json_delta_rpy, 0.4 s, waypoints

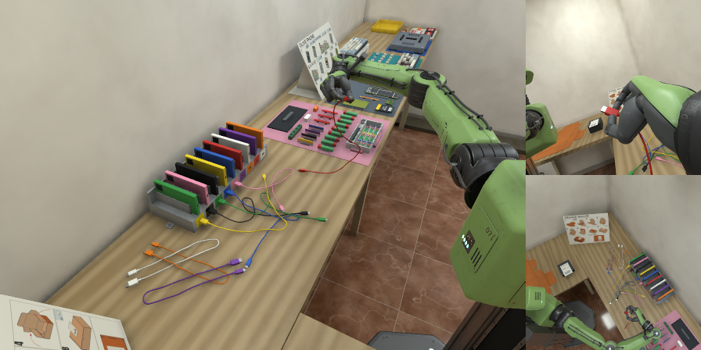R 333 -465 333, -32 86 -40, 76 49 43, 4, tips 19 33 106, 18 59 108, 7 45 62, -10 44 56. Base. Camera 475 444 789, 9 -77 -63, -100 -9 -2

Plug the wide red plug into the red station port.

{"arm": {"position": {"x": -19.4, "y": -3.8, "z": -94.7}, "rotation": {"roll": 0.8, "pitch": 12.8, "yaw": -0.4}, "grip": 0.00, "thumb": {"thumb_x": 1.5, "thumb_y": 17.6, "thumb_z": -9.5}, "index": {"index_x": 4.0, "index_y": -16.9, "index_z": -11.8}, "middle": {"middle_x": 0.0, "middle_y": 0.0, "middle_z": 0.5}, "ring": {"ring_x": 0.0, "ring_y": 0.0, "ring_z": -0.1}}}
